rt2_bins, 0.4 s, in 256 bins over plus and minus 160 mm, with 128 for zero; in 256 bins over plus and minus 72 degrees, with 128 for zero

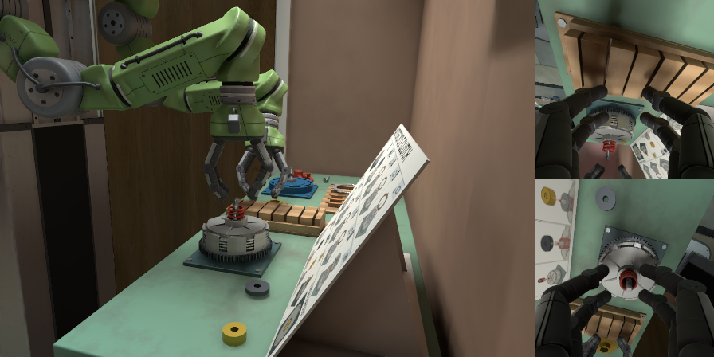R 435 -56 134, 2 1 -100, -91 -41 -2, 36, tips 19 -26 147, 18 26 147, -18 26 147, -18 -26 147. L 399 132 82, 14 -42 -90, 95 32 0, 41, tips 19 28 147, 18 -29 146, -18 -28 146, -18 28 146. Base. Camera 727 -634 306, -37 90 -23, 92 39 2

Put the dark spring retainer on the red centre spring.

0 163 88 105 128 129 146 183 128 128 128 128 128 128 128 128 128 128 128 128 128 128 128 128 128 128 173 128 128 128 128 128 128 128 128 128 128 128 128 128 128 128
